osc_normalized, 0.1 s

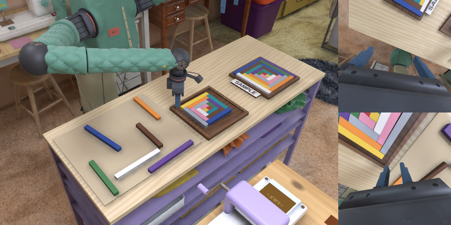R 739 -231 88, 0 0 -100, 62 -78 0, 29. L 630 303 290, 0 0 -100, 0 -100 0, 110. Camera 1384 -1063 983, -47 57 -67, 77 64 0

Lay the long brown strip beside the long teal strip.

[-0.007, -0.100, 0.000, 0.001, -0.001, -0.160, 0.47, 0.000, 0.000, 0.000, 0.000, 0.000, 0.000, -1.00]
